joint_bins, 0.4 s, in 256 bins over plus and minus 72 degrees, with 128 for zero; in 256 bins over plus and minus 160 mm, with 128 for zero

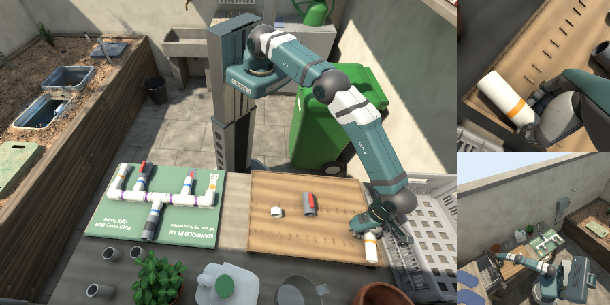R joints 13 83 39 57 132, 739 -139 967, 49 35 -80, -65 -46 -60, 27, tips 15 26 124, 24 68 125, 6 67 125. Torso joints 877. Base. Camera 584 -638 1732, -46 40 -79, 67 74 -2

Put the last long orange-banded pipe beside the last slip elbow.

129 110 149 125 127 32 128 128 128 128 128 128 128 128 128 128 128 128 128
